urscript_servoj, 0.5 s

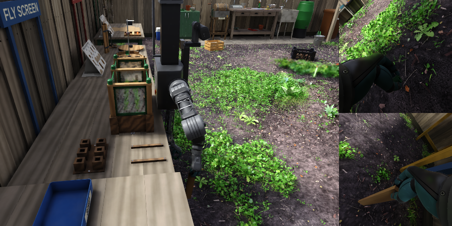R joints 24 90 -92 137 32 -76 155, 118 -381 444, -22 27 -94, -3 -96 -27, 5, tips 15 37 124, 24 57 125, 6 57 124, -10 43 56. L joints 7 27 -107 57 -41 -46 138, 99 210 97, -16 0 -99, -99 0 16, 20, tips 15 -29 125, 24 -64 126, 6 -63 126, -10 -42 56. Torso joints 55. Base. Camera -177 -1502 1481, 11 88 -47, 99 -11 2
servoj([0.4194, 1.5650, -1.6092, 2.3987, 0.5628, -1.3197, 2.7112]) # right
rq_move(241) # right
set_thumb([0.015, 0.037, 0.124]) # right
set_index([0.024, 0.057, 0.125]) # right
set_middle([0.006, 0.057, 0.124]) # right
set_ring([-0.010, 0.043, 0.056]) # right
servoj([0.1200, 0.4641, -1.8598, 1.0008, -0.7084, -0.7955, 2.4032]) # left
rq_move(203) # left
set_thumb([0.015, -0.029, 0.125]) # left
set_index([0.024, -0.064, 0.126]) # left
set_middle([0.006, -0.063, 0.126]) # left
set_ring([-0.010, -0.042, 0.056]) # left
set_torso([0.055])
set_base([0.000, 0.000, 0.0000])

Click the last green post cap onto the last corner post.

servoj([0.4358, 1.5605, -1.6275, 2.3914, 0.5623, -1.3151, 2.7105]) # right
rq_move(255) # right
set_thumb([0.023, 0.082, 0.096]) # right
set_index([0.018, 0.031, 0.111]) # right
set_middle([0.005, 0.037, 0.112]) # right
servoj([0.1176, 0.4553, -1.8602, 0.9839, -0.7135, -0.7905, 2.4112]) # left
rq_move(242) # left
set_thumb([0.016, -0.044, 0.120]) # left
set_index([0.023, -0.056, 0.124]) # left
set_middle([0.006, -0.055, 0.123]) # left
set_ring([-0.010, -0.041, 0.056]) # left
set_torso([0.105])
set_base([0.000, 0.000, -0.0001])
